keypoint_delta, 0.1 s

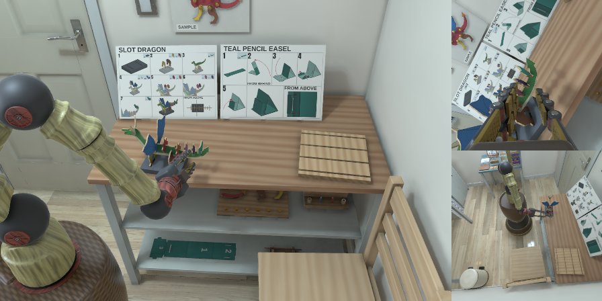R -158 847 944, 20 30 93, 49 80 -36, 33. Base. Camera 1691, -2 65 76, 100 4 0

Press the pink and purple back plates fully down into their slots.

R496515500494439512511519499 B500500500
